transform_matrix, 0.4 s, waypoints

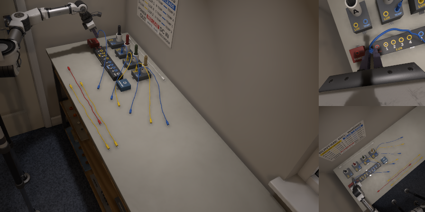R 826 383 978, 39 -3 -92, -8 -100 0, 10. Base. Camera 228 -1294 2047, 42 59 -69, 86 -49 10
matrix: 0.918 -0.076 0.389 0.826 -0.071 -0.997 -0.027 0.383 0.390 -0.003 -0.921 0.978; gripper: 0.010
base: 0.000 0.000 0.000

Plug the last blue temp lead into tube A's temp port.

matrix: 0.748 0.256 0.612 0.920 0.195 -0.967 0.167 0.379 0.635 -0.005 -0.773 0.968; gripper: 0.000
